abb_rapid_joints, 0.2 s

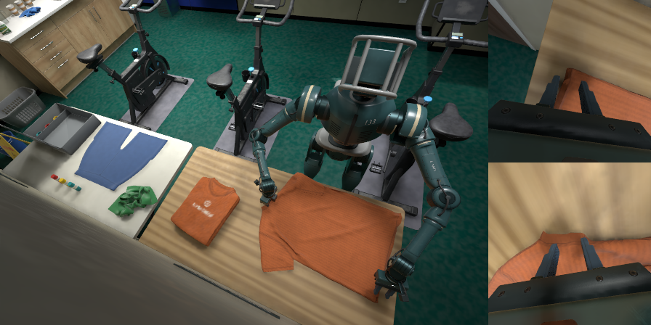R joints 32 45 -45 95 53 -90 -48, 438 -284 837, 0 0 -100, -99 14 0, 40. L joints 73 35 -99 51 -102 42 -150, 669 329 862, 46 1 -89, 8 -100 2, 36. Torso joints 470. Base. Camera 881 -66 2079, -43 -31 -85, -41 90 -13
T_ROB_R: MoveAbsJ [31.7,45.1,-45.2,95.3,52.8,-90.2,-47.7], vmax, fine, tool0;
T_ROB_R: g_MoveTo 40.2;
T_ROB_L: MoveAbsJ [73.1,34.6,-99.0,50.9,-102.4,41.5,-150.2], vmax, fine, tool0;
T_ROB_L: g_MoveTo 35.6;
Set_torso [470.3];
Set_base [0.0,0.0,0.0];

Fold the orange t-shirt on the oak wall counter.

T_ROB_R: MoveAbsJ [32.9,45.9,-46.1,95.7,54.3,-89.9,-55.2], vmax, fine, tool0;
T_ROB_L: MoveAbsJ [76.0,39.1,-99.5,59.1,-103.7,46.9,-140.7], vmax, fine, tool0;
Set_base [0.0,0.1,0.0];
